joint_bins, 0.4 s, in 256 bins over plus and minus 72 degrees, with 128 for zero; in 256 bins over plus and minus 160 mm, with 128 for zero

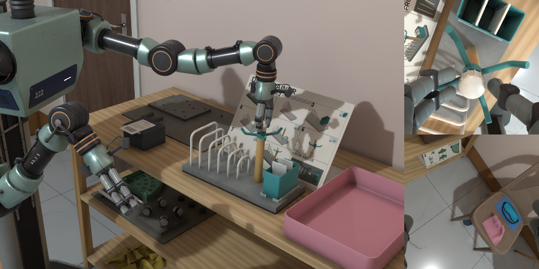R joints 8 14 137 6 -104 62, 504 -286 991, 65 -9 -75, 41 -79 45, 126, tips 0 -75 146, 12 74 147, -12 74 147. L joints 74 -3 33 -1 -107 91, 699 211 1005, -1 0 -100, -2 -100 0, 34, tips 0 26 146, 12 -25 147, -12 -25 147. Torso joints 691. Base. Camera 952 -1102 1606, -29 85 -43, 94 33 1

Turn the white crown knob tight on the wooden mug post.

128 128 128 128 128 128 255 128 128 128 128 128 128 128 128 128 128 128 128 128 128 128 45 128 124 128 128 134 128 128 133 128 128 128 128 128
